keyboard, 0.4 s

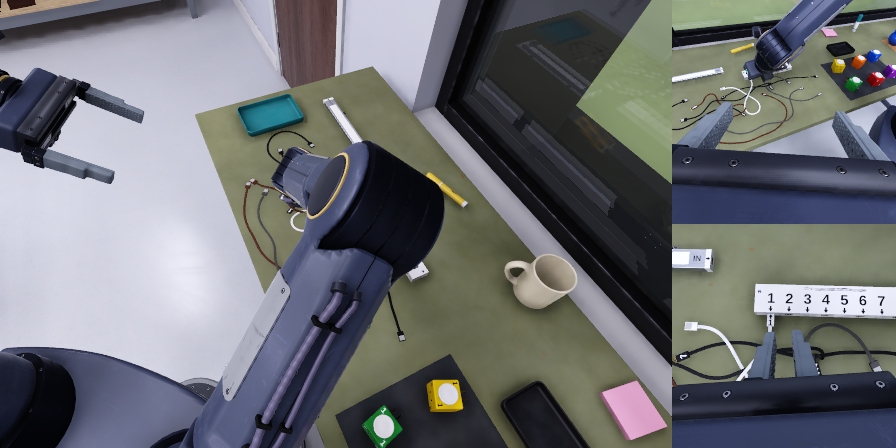R 60 642 447, 49 83 27, 52 -4 -85, 17. L -292 375 370, 87 48 -4, -3 -3 -100, 110. Camera 702, 2 84 54, 100 -3 0

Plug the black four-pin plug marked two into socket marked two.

R> a4 r10 s37 k14 q9 j20 L> d1
